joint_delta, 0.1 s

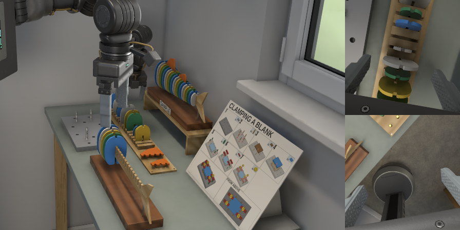R joints 129 21 -128 85 -72 38 147, 581 -251 442, 0 0 -100, 0 -100 0, 110. L joints 94 72 -126 84 -70 -6 47, 367 663 136, -16 23 -96, 83 55 -1, 91. Torso joints 834. Base. Camera 870 -1209 835, -16 92 -37, 98 19 7

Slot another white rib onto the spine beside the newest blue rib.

R501501500501500500500500 L485499509497508495499500 B500500500
